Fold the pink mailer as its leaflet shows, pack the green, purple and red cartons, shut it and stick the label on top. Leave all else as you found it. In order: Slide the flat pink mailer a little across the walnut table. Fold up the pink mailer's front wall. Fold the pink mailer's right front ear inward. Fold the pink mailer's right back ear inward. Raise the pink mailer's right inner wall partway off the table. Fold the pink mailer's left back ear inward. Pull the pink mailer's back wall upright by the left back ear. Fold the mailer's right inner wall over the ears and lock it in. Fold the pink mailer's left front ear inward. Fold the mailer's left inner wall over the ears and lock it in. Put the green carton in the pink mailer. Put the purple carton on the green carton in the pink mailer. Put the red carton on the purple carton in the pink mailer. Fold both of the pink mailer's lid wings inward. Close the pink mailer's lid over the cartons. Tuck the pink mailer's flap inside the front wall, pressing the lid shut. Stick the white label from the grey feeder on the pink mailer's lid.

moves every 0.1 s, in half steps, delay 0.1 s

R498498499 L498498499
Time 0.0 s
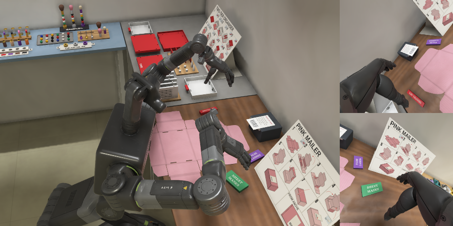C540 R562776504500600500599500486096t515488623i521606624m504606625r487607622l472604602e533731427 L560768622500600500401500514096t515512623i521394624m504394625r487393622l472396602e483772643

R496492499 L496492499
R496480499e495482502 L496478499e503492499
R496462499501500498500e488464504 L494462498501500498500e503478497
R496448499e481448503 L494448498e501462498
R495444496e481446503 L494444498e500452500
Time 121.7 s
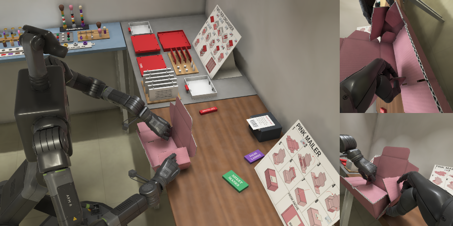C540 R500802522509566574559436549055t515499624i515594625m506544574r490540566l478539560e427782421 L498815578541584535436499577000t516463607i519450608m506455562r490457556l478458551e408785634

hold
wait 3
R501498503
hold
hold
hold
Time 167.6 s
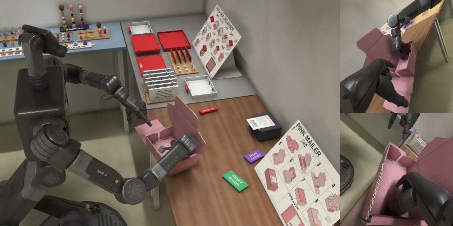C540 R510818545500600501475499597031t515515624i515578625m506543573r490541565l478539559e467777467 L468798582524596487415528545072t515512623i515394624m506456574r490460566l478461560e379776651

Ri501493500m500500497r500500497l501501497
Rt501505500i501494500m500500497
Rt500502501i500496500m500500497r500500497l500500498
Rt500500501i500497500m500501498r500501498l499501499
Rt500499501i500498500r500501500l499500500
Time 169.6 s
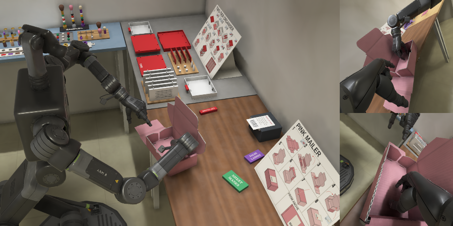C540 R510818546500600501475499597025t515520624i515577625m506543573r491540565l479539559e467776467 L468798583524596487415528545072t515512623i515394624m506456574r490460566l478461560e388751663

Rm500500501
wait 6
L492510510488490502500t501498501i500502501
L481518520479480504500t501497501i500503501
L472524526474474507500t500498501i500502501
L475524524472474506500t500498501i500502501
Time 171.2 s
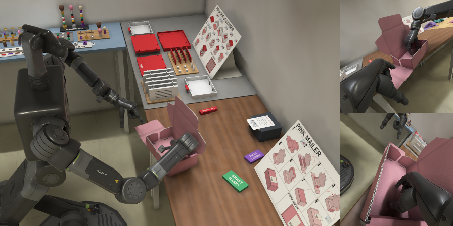C540 R510818546500600501475499597025t515520624i515577625m506543573r491540565l479539559e467777467 L458806591526588461405530504066t515508624i515399625m506456574r490460566l478461560e370749664

L475526524471474508500t500498500i499500500
L478524523472474506500t500496501i500502500
L478524523472474506500t500490502i500507501m500500497r500499498l501500498
L479526526472474506500t500499500i500500499m500500501r500500501l501500500
L481528527471474508500t500498501i500503501m500501500r499500500l500500499
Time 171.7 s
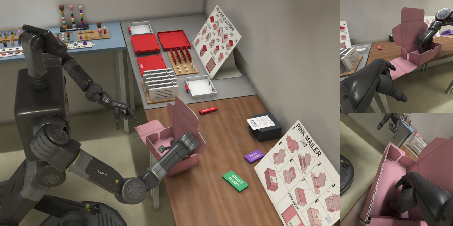C540 R510818546501600501475499597025t515520624i515577625m506543573r491540565l479539559e467777467 L451812597532578446406522475053t515500626i515407627m506456573r490460565l479461559e360747663

L481528527471474508500t500507498i500495498m500500502r500500501l500500501
L482528523471474508500t500501499i500499499e460518482
L490530515471474508500t500496500i500506500m500500499r500500499l501500500e449540471
L499530504472474506500t500501499i500494498m499500500r500500501l500500501e447560459
L507530492472474506500t500499500i500494498e460568456
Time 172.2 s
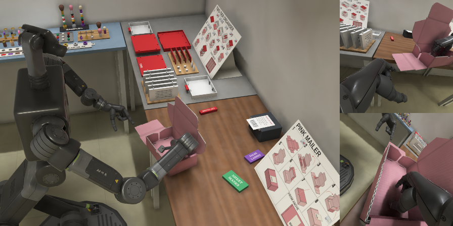C540 R510818546501600501475499597025t515520624i515577625m506543573r491540565l479539559e467776467 L446820603542564436413507450052t515501625i515411628m506456574r490460565l479461559e350751659

L515528484474476507500t500500499m500500501r500500501e471568454
L514518486483484504500i500495498e483546467
L507506494495494502500e494518487
Ll500500499
Lt500496501i500494499
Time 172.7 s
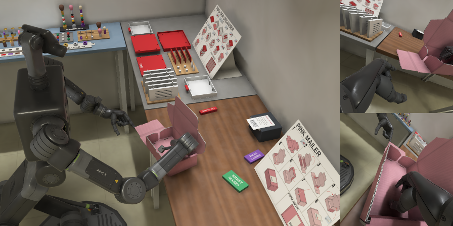C540 R510818546501600501475499597025t515520624i515577625m506543573r491540565l479539559e467776467 L448824600549556433421495438054t515500624i515407627m506456574r490460566l479461560e343764650

Lt500486501i500505501m500500498r500500498l500500498
Lt500501500i500496498m499500500r500500499l501500500
Li500497498m500500501
Li500494498m500500501r500500501l500500501
L511502489i500495498
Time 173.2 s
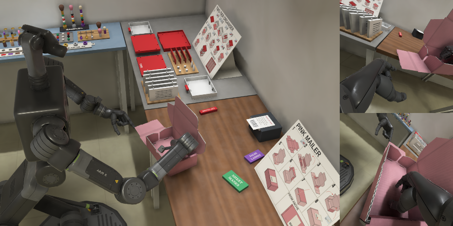C540 R510818546501600501475499597025t515520624i515577625m506543573r491540565l479539559e467777467 L448824600549556433421495438052t515499625i515407627m506457574r490460565l479461559e343764650

L524506473
L529504466504492495500
L521494474513482488500t500490501i500501500m500500499r500500499l501500499
L513484484519474484500t500478500i500513501m500500497r500500497l501500497
L511482489520472482500t501469498i501523501e469554433
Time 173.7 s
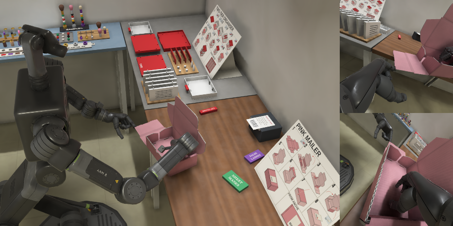C540 R510818546500600501475499597025t515520624i515577625m506543573r491540565l479539559e467777467 L453824595557557441427504432048t515496625i515409628m506456574r490460566l479461559e345772645

L513482488520472482500i501520500m500500497r500500497l501500497
L514484486522474483500t500519500i500488497m500500502r500500502l500500502
L520484489524474484500t499528501i499477498r500500502l500500502
L525486491524472484500i499475496
L533488494524472484500i499479495r500500501l500500501
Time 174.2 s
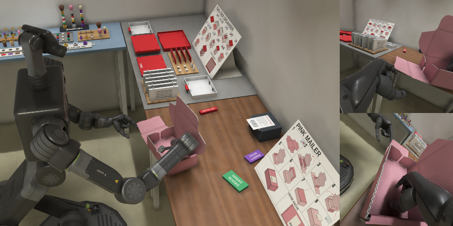C540 R510818546501600501475499597025t515521624i514577625m506543573r491540565l479539559e467777467 L457819594577555469448529420044t515495625i516417628m506456574r490460565l479461559e339787626

L535490495525474486500i500484495
L538490496525474486500i500487496
L540490497524474488500i500494498e542540439
L546486499523480490500i501498500
L555482503522488494500i501502501
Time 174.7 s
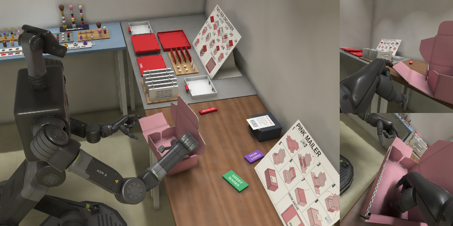C540 R510818546501600501475499597025t515521624i514578625m506543573r491540565l479539559e467777467 L466816594588548501472552419059t515501625i514397622m506456574r490460566l479461559e345799606

L551474501513504499500i501504502
L536466495502522505500i501506503
L523460486504530510500i501507503
L519458475516528513500i501508503
L521462470525524512500i501507502
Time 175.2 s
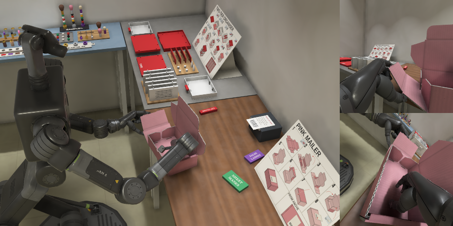C540 R510818546501600501475499597025t515520624i514577625m506543573r491540565l479539559e467777467 L475808593586550496463559428057t515501625i515402625m506456574r490460566l479461559e353802607

L523470470530522510500t500497500i500506501
L525476471531524508500t500492501i500508501m500500498r500499498l500500499e535490547
L524480473529526508500t501488501i501512501m500500497r500500497l500500497
L523484475526530506500i501510500m500500497l501500497
L522488477521534506500t501497500i501504500m500500497r500500497
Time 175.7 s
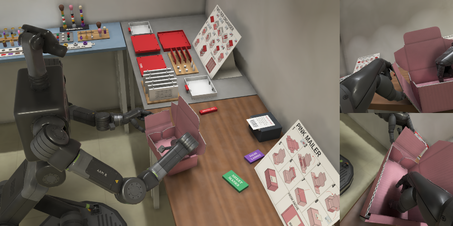C540 R510818546501600501475499597025t515521624i514578625m506543573r491540565l479539559e467776467 L481801585581558492445570455042t515492625i515414627m506456572r491460564l479461557e361800618

L522490479519534507500t500503500i500497500m500500497r500500497l501499498
L522492479515534510500t499511499i500488499m500500504r500500502l500500503
L524494477514534514500i500487498r500500502
L526494478514532519500i501488498r500501503
L523496479516526524500i501493499r499500502
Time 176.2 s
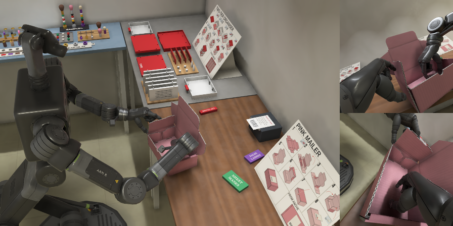C540 R510818546501600501475499597025t515521624i514578625m506543573r491540565l479539559e467776467 L486800579570568478429569486053t515499625i515406625m506457574r491460564l479461559e372792634

L522498479519522527500
L520502478520520530500
L518504481520518532500i501500500r500499501
L517506485521514532500i501502500
L514508486521510532500i501503501
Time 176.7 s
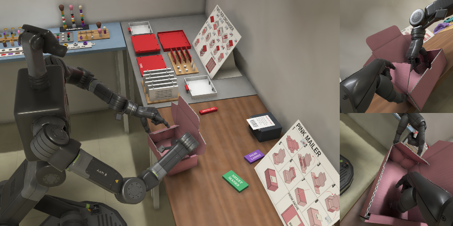C540 R510818546501600501475499597025t515520624i514577625m506543573r491540565l479539559e467776467 L490800575547586481414550510057t515500625i515401625m506456575r490460566l479461559e393779646

L510508487517508526500i501503501
L505504493509504515500i501503501
Li501503500
Li501504500
hold
Li500505501
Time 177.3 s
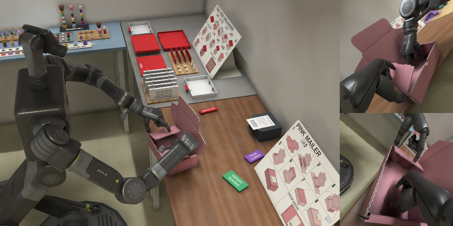C540 R510818546501600501475499597025t515520624i514577625m506543573r491540565l479539559e467776467 L490802573534593488408536518055t515500625i515404625m506456575r490460566l479461559e404774646

L505504498503504508500t501499500i500505501
L510510497510512519500t501494500i500510501m500500499r500500499l500500499
L515512500513520527500t501481501i501522501m500500497r500500497l500500498e552456506
L515514500516522530500t501468498i502534498l500500497
L513512499515522528500t502467496i503534495m500500497r500500497
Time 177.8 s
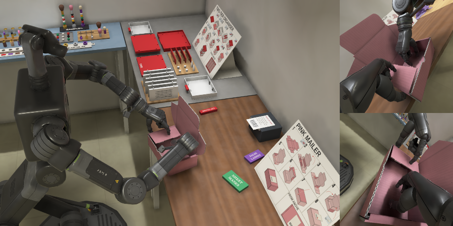C540 R510818546501600501475499597025t515520624i514577625m506543573r491540565l479539559e467777467 L492804573520598492407521529041t515492625i515417626m506456573r490460564l479461558e410769647

L510512496512522524500t503472494i503528492m500500497r500500497l501499497
L509508495510522519500t504479496i501515495r500500498l501500499
L509508495507524514500t503491498i499497500m500500501r500500501l501500501
L509508495504524510500t502501500i498483503l500500503
L508510497505522509500t501505500i498478504r500500502
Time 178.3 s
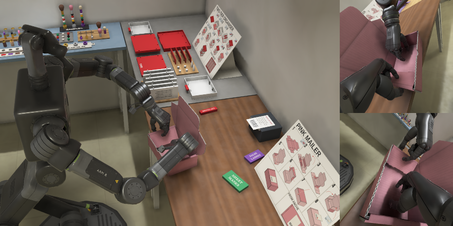C540 R510818546501600501475499597025t515520624i514577625m506543573r491540565l479539559e467777467 L492806574501600500413501549019t514482624i517440622m506456570r490460562l479461556e420761646

L505510498505522509500t501501501m500500502r500500502l500500502
L504508500505524509500t501500500i499491501m500500503r500500502
L502508501507526509500t501493500i500503500r500500502l500501501
L502508501509530510500t501487498i501513499m500500499r500499500l500500499
L502508501509528510500t501478496i502523496m500500497r500500497l500500498
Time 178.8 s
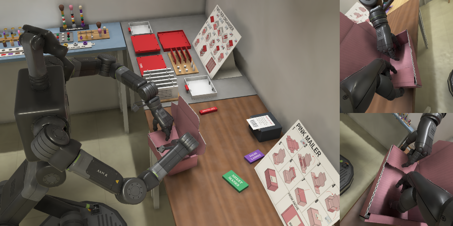C540 R510818546501600501475499597025t516521624i514578625m506543573r491540565l479539559e467777467 L493808574494600506427492567029t515482624i515420625m506456574r490460565l479461559e424758644

L501508503510520508500t501480496i502522496
L501508503511516509500t501480495m500500497r500500497l501500498
L504508501513518510500t500478494i501511497m500500497r500500497l501499498
L506508500513518510500t500478494i501511497m500500497l501499498
L506506500511512509500t500479494i501511497m500500497r500499498l500500498
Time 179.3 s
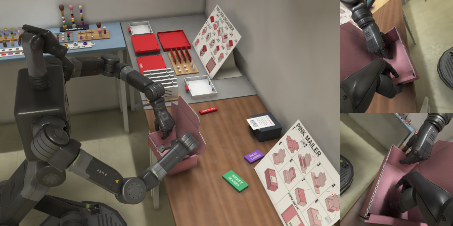C540 R510818546501600501475499597025t515520624i514577625m506543573r491540565l479539559e467777467 L492810576487598517442479579009t517471623i516438623m506456569r490460561l479460556e429756641

L504506501510508506500t500478493i502512497l500500498
L505508504512506507500t500476492i502514496m500499498r500499498
L504510506514506508500t500474491i503517495m500499498l500499499
L503512508513506510500t499473490i502518494r499499498l500499499
L503512510512504507500t499471488i503519493l500499499
